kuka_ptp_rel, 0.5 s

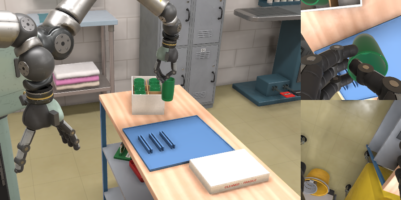R joints 130 19 -104 118 -71 32 100, 409 -36 1052, 0 0 -100, 0 100 0, 126, tips 0 -75 145, 23 74 147, 0 74 147, -23 74 147. L joints 6 135 -64 98 -37 41 -59, 177 711 963, -8 -6 -99, 82 57 -10, 0, tips 0 6 143, 23 0 143, 0 -8 147, -23 -1 143. Torso joints 688. Base. Camera 1080 -439 1569, -58 69 -44, 75 66 3

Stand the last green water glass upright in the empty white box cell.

R: PTP_REL {A1 -0.04, A2 0.03, A3 -0.07, A4 -0.07, A5 0.01, A6 -0.01, A7 -0.12}
L: PTP_REL {A1 4.15, A2 -1.18, A3 -15.40, A4 -7.65, A5 5.34, A6 4.15, A7 -9.64}
L: SET_thumb({thumb_x 0.0, thumb_y 1.6, thumb_z 1.0})
L: SET_index({index_x 0.0, index_y -0.6, index_z 1.8})
